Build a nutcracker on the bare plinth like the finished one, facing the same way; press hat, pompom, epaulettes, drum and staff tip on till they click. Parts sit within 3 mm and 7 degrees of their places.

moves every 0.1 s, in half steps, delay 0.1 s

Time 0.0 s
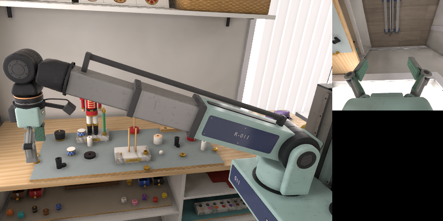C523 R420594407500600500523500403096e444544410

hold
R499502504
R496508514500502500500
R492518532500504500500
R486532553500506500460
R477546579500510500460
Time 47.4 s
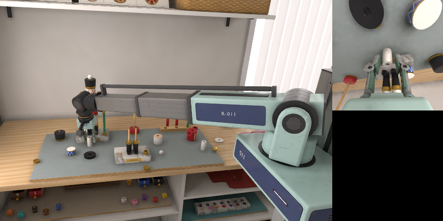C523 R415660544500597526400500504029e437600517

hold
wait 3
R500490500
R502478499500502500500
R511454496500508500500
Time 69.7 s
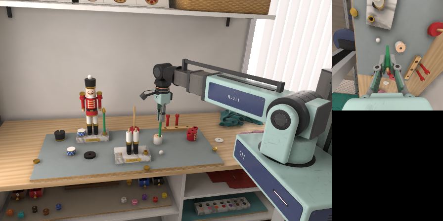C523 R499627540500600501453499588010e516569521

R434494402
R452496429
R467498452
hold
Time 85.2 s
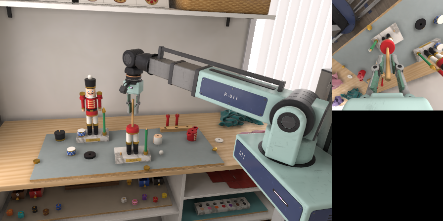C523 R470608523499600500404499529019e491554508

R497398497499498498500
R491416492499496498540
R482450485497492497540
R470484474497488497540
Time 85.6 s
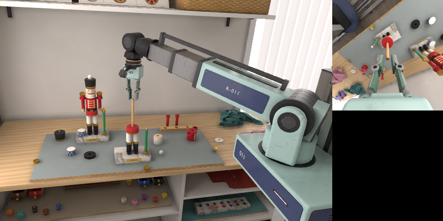C523 R470593523499600500404499528021e490540508

R456522462494482496530
R445552453491476492500
R431580455489466491500
R421598463484458490500
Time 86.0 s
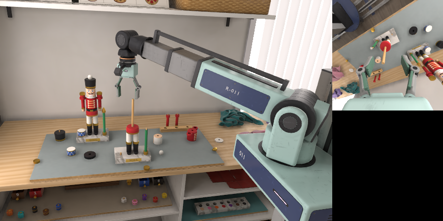C523 R464593518502600497402502520068e484541506

R415608477482452489500
R411612491478448490500
R410612502476446491500
R411612510475444494500
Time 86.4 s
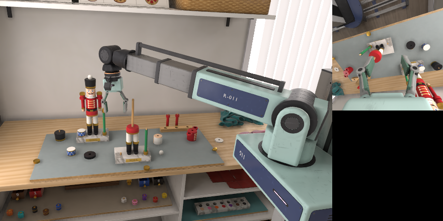C523 R452609513510599490401509495068e468554506

R411610518475444494500
R413612522473446494500
R414614526473448496500
R418616525472450499500
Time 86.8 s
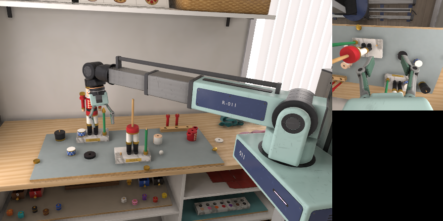C523 R438626515518596480407510465068e449571514

R427618522475456500500
R439616518477462499500
R456606514483470499500
R470590510487478500500
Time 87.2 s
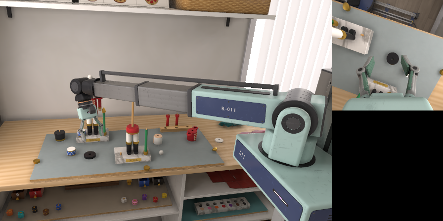C523 R426645519526593472419505441068e433589522

R485568505492486501500
R492548502494492502500
R498528501
hold
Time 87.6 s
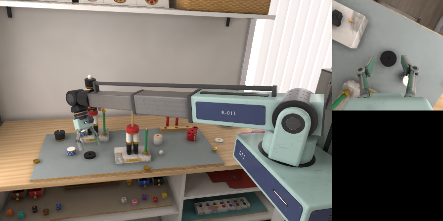C523 R422657520529591469425501433068e427601525

hold
hold
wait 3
R498506501
R498514501
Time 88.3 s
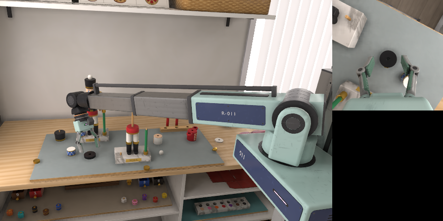C523 R422659520528591469426500433069e427602526

R497526499
R499534498499498498500
R499534498
R500528500
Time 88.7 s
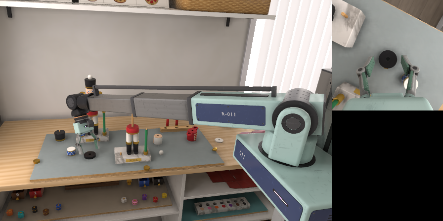C523 R421662520528591469426500433068e427605525

hold
R500508500
hold
R500502500500500500460
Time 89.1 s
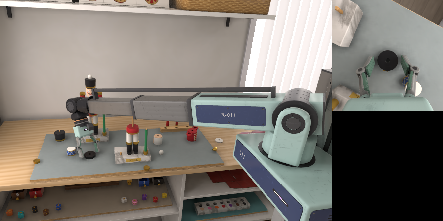C523 R421665520529590469426501432069e426608525

R500500500500500500460
R500500500500500500460
hold
hold
R500500500500500500460
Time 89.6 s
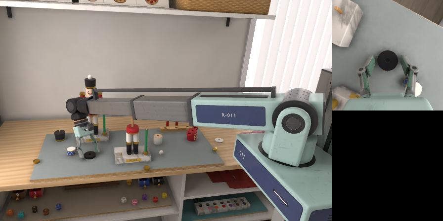C523 R421665520529590469426501432059e426609525

R500500500500500500460
R500500500500500500490
R500500500500500500490
R500500500500500500490
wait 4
R500490500
R500478500500498500500
R502458499500488500500
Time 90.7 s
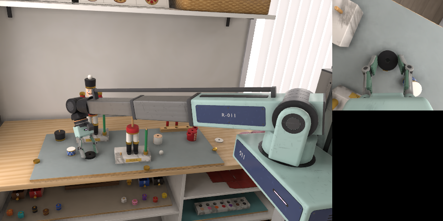C523 R421665520529590469426501432052e426608525

R506438498500474500500
R511418496500458500500
R519404494500442500500
R526396489500428500500
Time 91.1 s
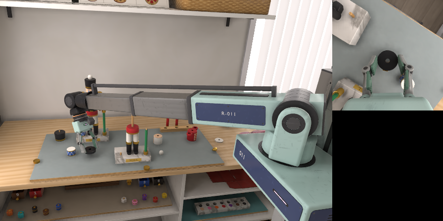C523 R422657520532591473434501425052e425601524

R532394488500418500500
R536400486499414498500
R540404487499410498500
R541410484499408498500
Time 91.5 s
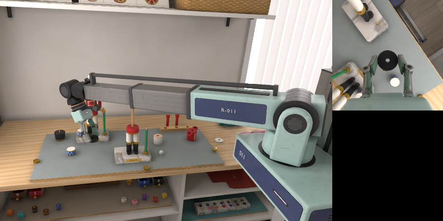C523 R427641518540591488470500405052e426587514

R543414484499406498500
R543416484499404498500
R545420483500402500500
R547422483500402500500
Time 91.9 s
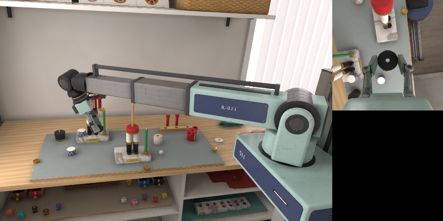C523 R433627516542591508519500402052e432574501

R548424480500402500500
R549424482499402498500
R549424484501402497500
R552426485502404499500
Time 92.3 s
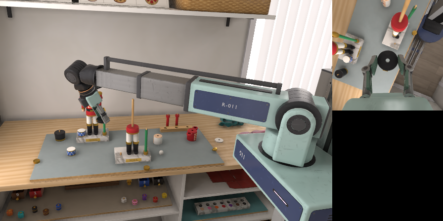C523 R440615513531591528566500425052e446564488

R554426486500404500500
R560426489500406500500
R565428492500406500500
R571428498502408499500
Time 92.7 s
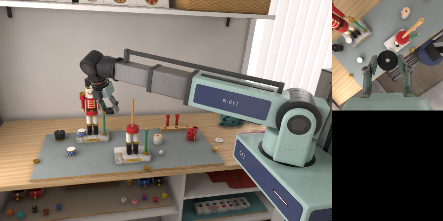C523 R449603511514591540595500468052e464554479

R577432504502410499500
R582438511502418499500
R581448518500426500500
R574460522500440500500
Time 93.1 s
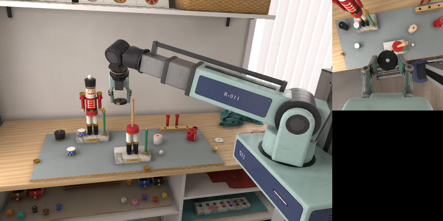C523 R460592511493591542599500516052e487545478

R565472525500454500500
R550482524502468499500
R535490518502480499500
R520496510
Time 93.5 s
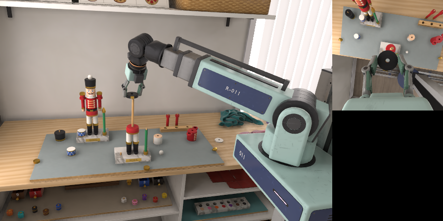C523 R471587515482591538590500543052e503541481

hold
hold
hold
hold
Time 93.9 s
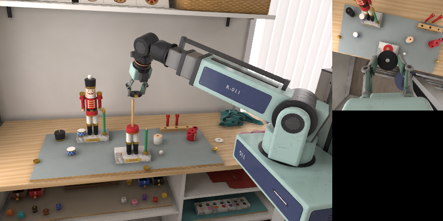C523 R474586516480590538588500547052e506541482

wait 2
R497504509
R492508520
R484518535501498502500
R480528542
R484532535
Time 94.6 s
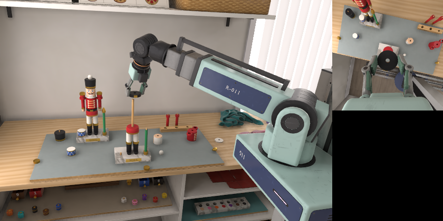C523 R472588519480590538588500548052e505541484

R490534522
R495530510501500502500
R499530503
R500542500
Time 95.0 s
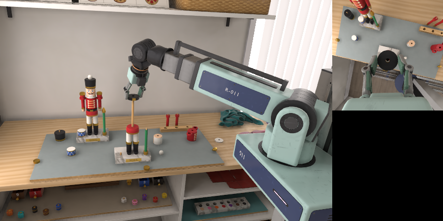C523 R470593523479590538588500548052e503546488

R500558500
R500578500
R500592500
R499600498
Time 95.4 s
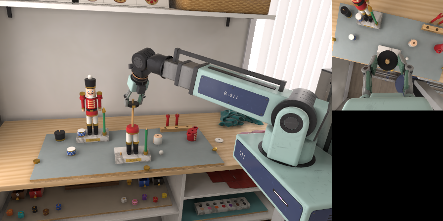C523 R470602523479590538588501548052e504552488

R501600497
R499596498
R500586500
R500566500
